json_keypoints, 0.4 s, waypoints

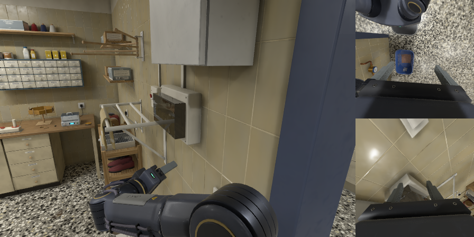R 576 -228 1248, 51 -86 -5, 48 34 -81, 62. L 318 201 1305, 0 0 -100, 0 100 0, 110. Camera 58 -37 1590, 88 -38 -28, -40 -92 0
{"right": {"points": [514.6, -124.9, 1254.8, 556.6, -241.6, 1281.7, 596.0, -213.7, 1215.1]}, "left": {"points": [318.0, 201.5, 1424.7, 317.8, 266.5, 1304.7, 317.8, 136.5, 1304.7]}}

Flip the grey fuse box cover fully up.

{"right": {"points": [560.4, -148.5, 1221.8, 585.5, -243.4, 1302.2, 642.4, -243.0, 1242.8]}, "left": {"points": [318.1, 201.5, 1424.7, 317.9, 266.5, 1304.7, 317.9, 136.5, 1304.6]}}
